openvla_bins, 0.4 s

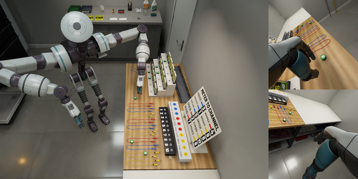R -430 225 1280, -2 68 73, 59 60 -54, 119, tips 21 -14 152, 30 130 154, 6 130 155. L 49 11 1724, -2 70 71, -2 -71 70, 37, tips 21 -30 153, 29 -87 154, 5 -87 154. Base. Camera 2194, 1 -68 -73

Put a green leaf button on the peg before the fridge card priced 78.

128 128 128 128 128 128 255 128 128 128 128 128 128 128 128 128 102 165 125 127 128 128 79 128 128 128 128 128 128 128 128 128 128 128 128
